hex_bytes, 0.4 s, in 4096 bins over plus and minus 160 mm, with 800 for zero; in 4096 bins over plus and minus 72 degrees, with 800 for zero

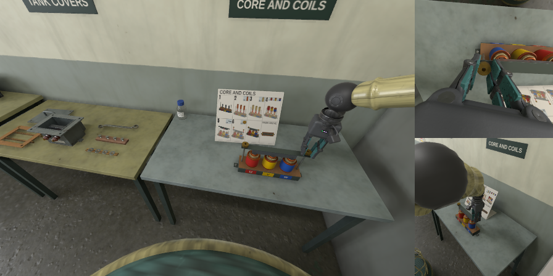R 402 476 440, -1 100 0, -91 -1 41, 24. Base. Camera 643, 0 68 73, 100 0 0

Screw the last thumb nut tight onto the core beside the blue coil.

8037F7808807801B5DCE6800800800
